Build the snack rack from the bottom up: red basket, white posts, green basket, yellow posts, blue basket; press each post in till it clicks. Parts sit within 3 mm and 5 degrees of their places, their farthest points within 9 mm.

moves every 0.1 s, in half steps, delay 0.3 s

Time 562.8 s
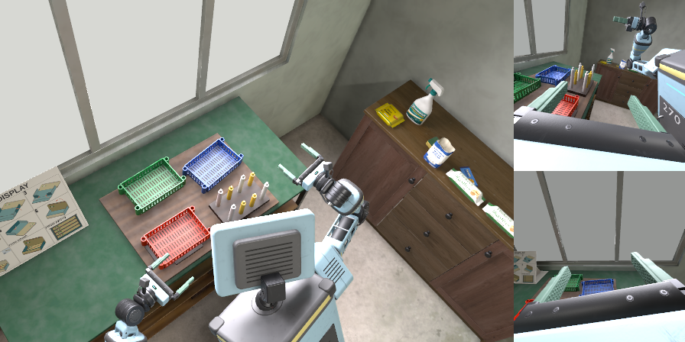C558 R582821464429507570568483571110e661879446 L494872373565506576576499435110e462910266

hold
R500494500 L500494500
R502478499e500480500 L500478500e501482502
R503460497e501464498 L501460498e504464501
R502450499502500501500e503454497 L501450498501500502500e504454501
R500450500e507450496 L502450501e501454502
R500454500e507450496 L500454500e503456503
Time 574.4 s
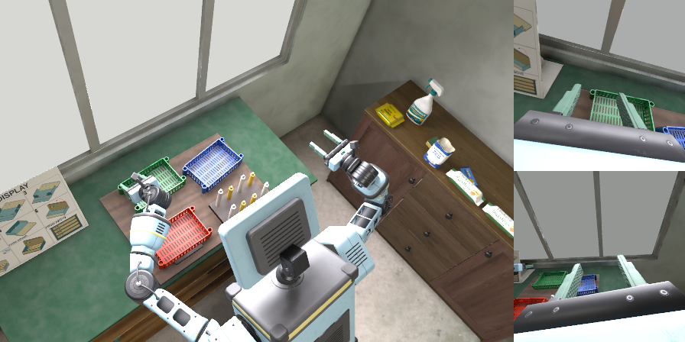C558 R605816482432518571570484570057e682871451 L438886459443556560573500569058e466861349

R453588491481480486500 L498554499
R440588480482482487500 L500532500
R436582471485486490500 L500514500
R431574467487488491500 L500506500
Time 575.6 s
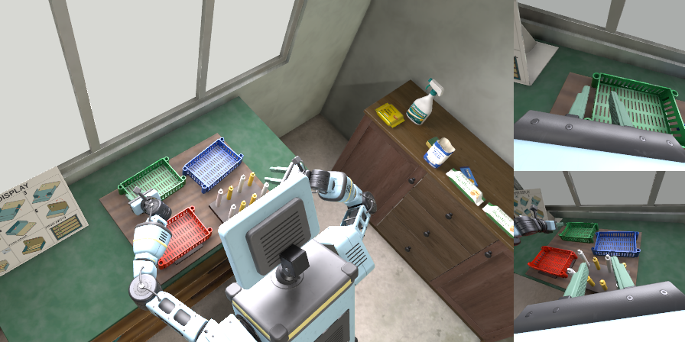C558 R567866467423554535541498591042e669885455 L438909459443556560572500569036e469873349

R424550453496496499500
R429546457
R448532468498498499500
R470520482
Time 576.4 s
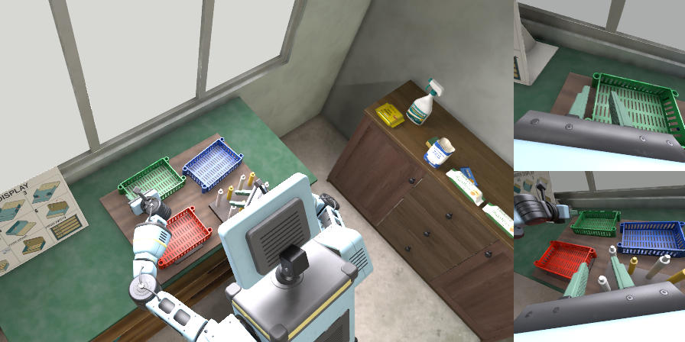C558 R538885450424557531537500593042e637901456 L438909459443556560572500569036e469873349

hold
R501512498 L492510509
R500528497498502499500 L483522517503502500500
R500544497 L479536524
R500554497500502500500 L478546523
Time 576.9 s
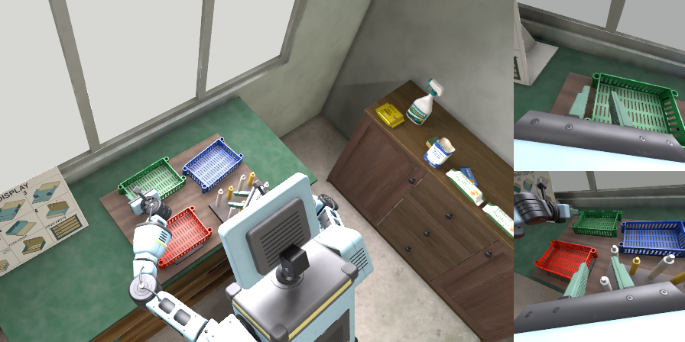C558 R537885449424557531537500593042e636901455 L438909459443556560572500569036e469873349

R500560500 L488550516
R500558500 L495546506
R500544500 L497540500
R500530497 L500532500
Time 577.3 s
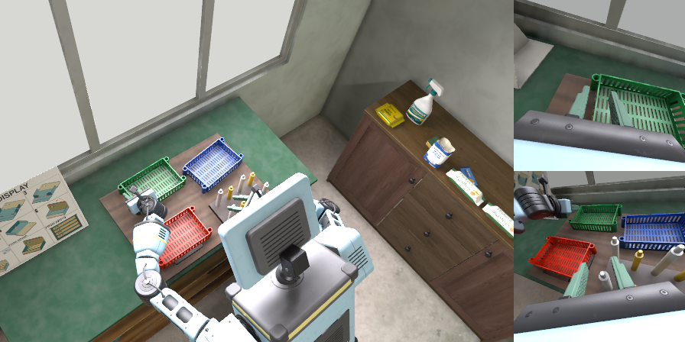C558 R537894449424557531538500592042e640906452 L433917464443556561573499568036e473876354

R500516500 L500518500
R500506500 L500508500
R500502500 L500502500
hold
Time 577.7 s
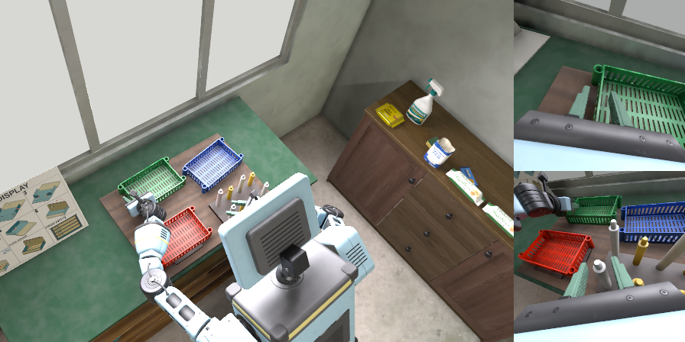C558 R537905448424557531538500592042e645910447 L433926464443555561573499568036e477880357

hold
hold
R500500500500500500460 L500500500500500500464
R500500500500500500460
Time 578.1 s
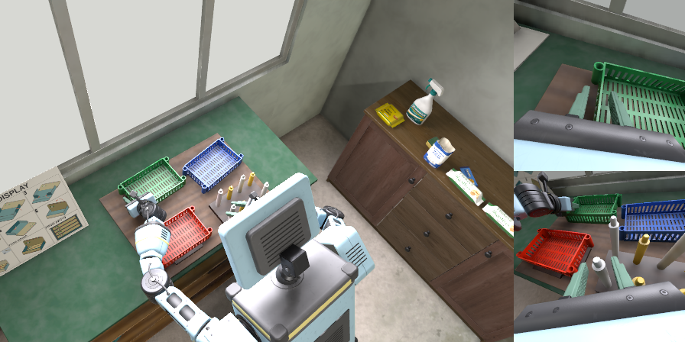C558 R537905448424557531538500592042e645910447 L433927464443555561573499568036e477880357

R500500500500500500466
hold
hold
hold
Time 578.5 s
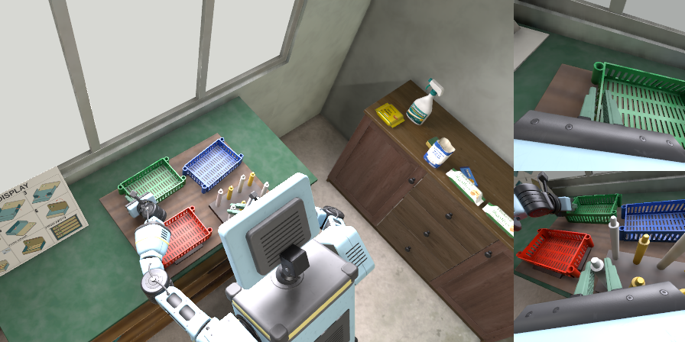C558 R537905449424557531538500592018e645910447 L433927464443555561573499568007e477880357

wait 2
R500482500 L500484500
R498464499 L500464500
R487444491e455480524 L500438497
R467436480500496500500 L495424488
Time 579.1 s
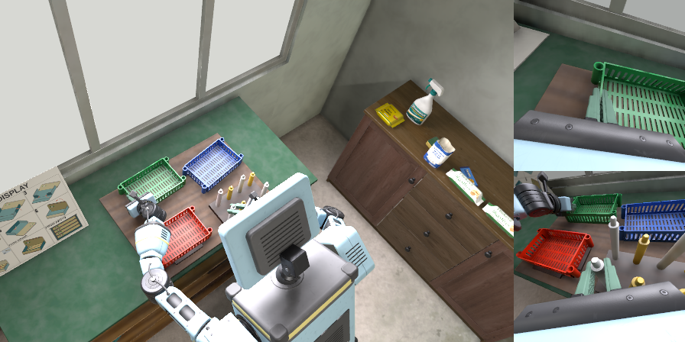C558 R537905449424557531538500592017e645910447 L433926464443555561573499568002e477880357

R439452463501492498500 L481434457
R415476448500492500500 L468458427e442476421
R406488440500492500500 L459476407501502498500
R406490440500490500500 L459484401
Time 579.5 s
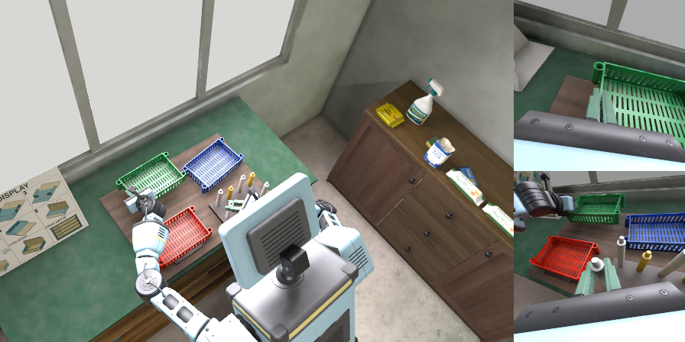C558 R532893446424557530536500593017e636906451 L432912462443555561573500568002e472875354

R406490440500488500500 L459492398
R405490442500490500500 L457492400500502500500
R405490442502490501500 L457492400
R408490441500490503500 L457490400
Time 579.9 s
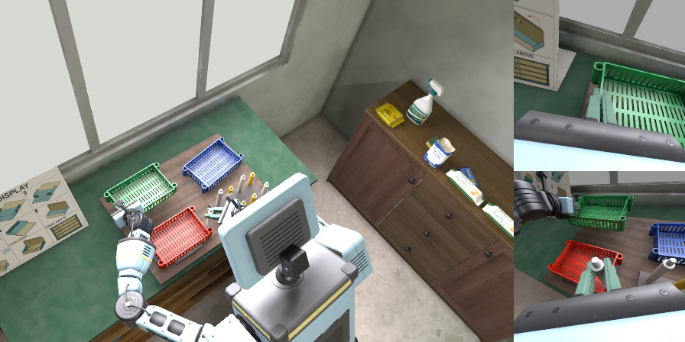C558 R509890431422558523529500596017e606905447 L422907439444555562574499568002e458871328

R412490442499490502500 L457490400
R417490446500490500500e433464476 L459490401501502498500
R436494461500492500500e454458495 L459490401
R462496477e474472499 L457490400
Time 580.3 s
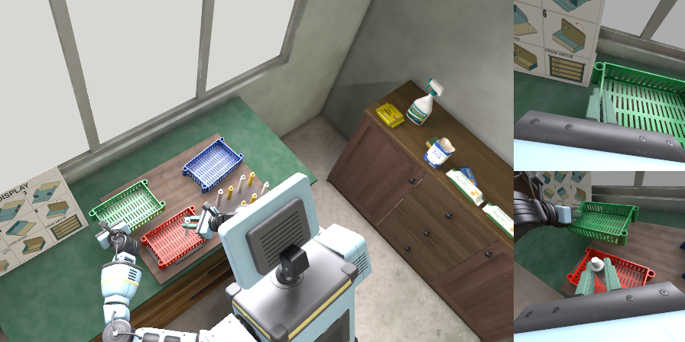C558 R490888420420557518522500597017e591902441 L414905419444555562574500567002e455869312

R484498491499498502500 L459490401498502499500
R495500496 L459490401
L459488401
R500500500 L460490399501500498500
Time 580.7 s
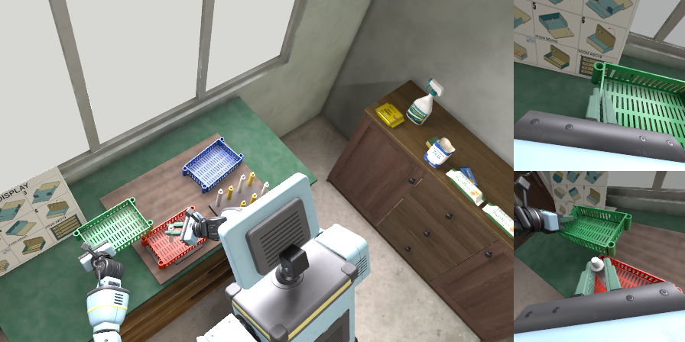C558 R478887412419557515518500598017e580895438 L405903397445555563575499566002e455865291

L460490402
L462490409500502500500
L473494434
L482496460
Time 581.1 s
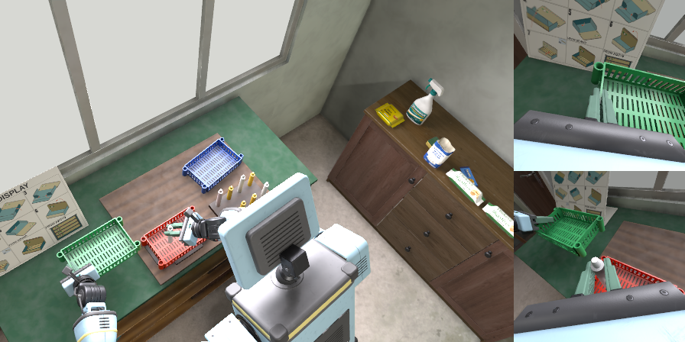C558 R478887412419557514517500598017e580895438 L396901375446555563576499565002e459860274

L490498481
hold
L501500498
L500500500501500498500
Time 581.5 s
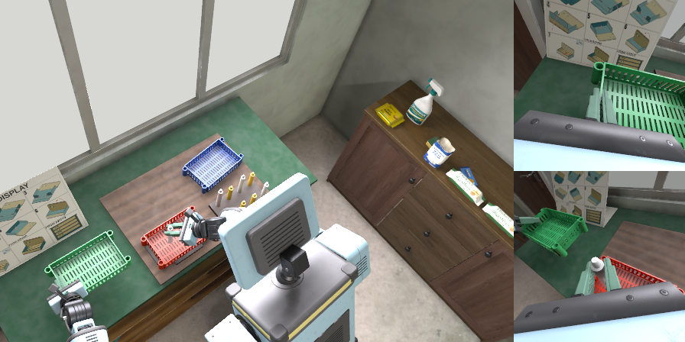C558 R478887412419557514518500598017e580895438 L390899362446555564576499565002e463858265

L500500500
hold
hold
hold
